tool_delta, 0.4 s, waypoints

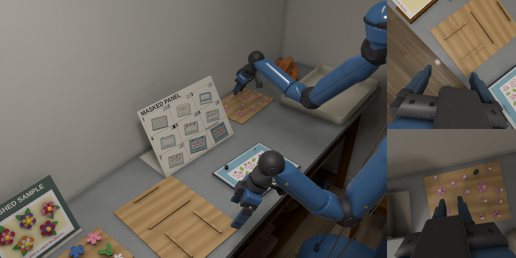R 183 994 1694, -32 90 29, 67 0 74, 30. L 94 924 826, -42 91 4, 8 0 100, 94. Base. Camera 1107, -3 59 81, 100 4 0

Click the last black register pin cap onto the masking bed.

R577603542491508518500 L496500509 B500500500
